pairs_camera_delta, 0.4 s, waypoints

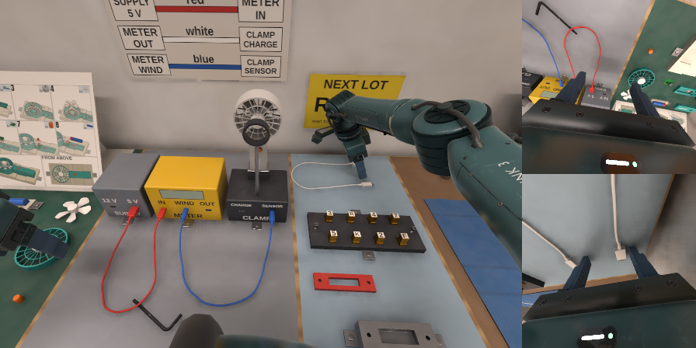R 285 -25 745, 43 67 61, -2 -67 74, 69. L -339 109 372, 2 54 84, -100 -2 4, 79. Base. Camera 496, 0 -74 -67

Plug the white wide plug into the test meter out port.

R: position x=-1 y=+3 z=+3 rotation rx=-0.2 ry=-0.1 rz=-0.1 grip=+1 | L: position x=+0 y=+0 z=+1 rotation rx=-0.1 ry=+0.0 rz=+0.0 | base forward=+0 left=+0 turn_left=+0.0
